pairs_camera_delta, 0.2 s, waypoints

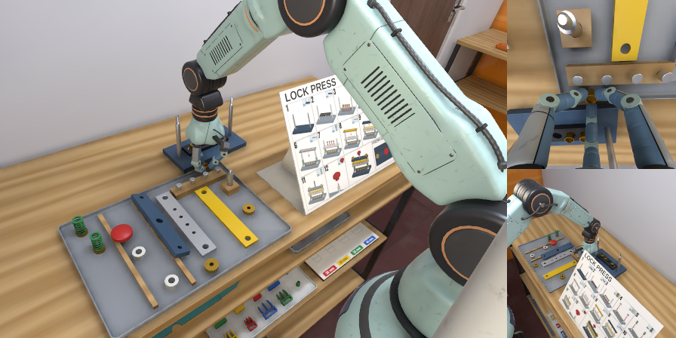R -127 -12 905, -8 76 64, -99 1 -15, 14, tips 0 -15 146, 12 7 146, -14 8 147. Base. Camera 612, 9 -76 -64

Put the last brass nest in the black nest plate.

position x=+3 y=-24 z=-11 rotation rx=-0.4 ry=-0.4 rz=+0.3 grip=-14 thumb thumb_x=+0 thumb_y=+3 thumb_z=-2 index index_x=-3 index_y=-3 index_z=-2 middle middle_x=+5 middle_y=-3 middle_z=-3 | base forward=+0 left=+0 turn_left=+0.0
